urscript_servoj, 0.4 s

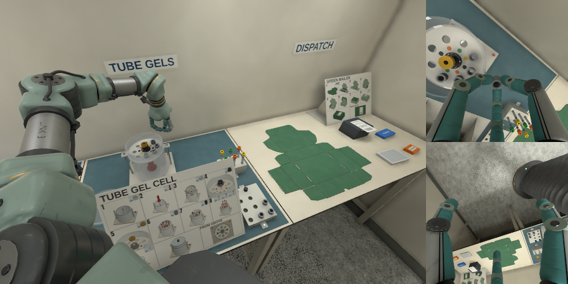R joints 6 115 19 106 -106 133 65, 308 -460 1346, 0 0 -100, 0 100 0, 142, tips 0 -82 147, 71 41 147, -71 41 147. L joints 109 67 -123 76 -114 81 15, 525 585 1082, 18 18 -97, 86 45 24, 16, tips 0 15 146, 14 -9 146, -14 -8 146. Torso joints 504. Base. Head 33 40. Camera 96 47 1548, 64 41 -65, 54 -84 0
servoj([0.1025, 2.0127, 0.3353, 1.8499, -1.8560, 2.3154, 1.1302]) # right
rq_move(0) # right
set_thumb([0.000, -0.082, 0.147]) # right
set_index([0.071, 0.041, 0.147]) # right
set_middle([-0.071, 0.041, 0.147]) # right
servoj([1.9041, 1.1617, -2.1440, 1.3283, -1.9927, 1.4078, 0.2609]) # left
rq_move(226) # left
set_thumb([0.000, 0.015, 0.146]) # left
set_index([0.014, -0.009, 0.146]) # left
set_middle([-0.014, -0.008, 0.146]) # left
set_torso([0.504])
set_base([0.000, 0.000, 0.0000])
set_head([0.5718, 0.7006])

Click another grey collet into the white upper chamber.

servoj([0.0978, 2.0110, 0.3367, 1.8506, -1.8565, 2.3119, 1.1327]) # right
servoj([1.9254, 1.3687, -2.1046, 1.3666, -2.0843, 1.4167, 0.1358]) # left
rq_move(252) # left
set_thumb([0.000, 0.008, 0.143]) # left
set_index([0.004, -0.003, 0.141]) # left
set_middle([-0.004, -0.002, 0.140]) # left
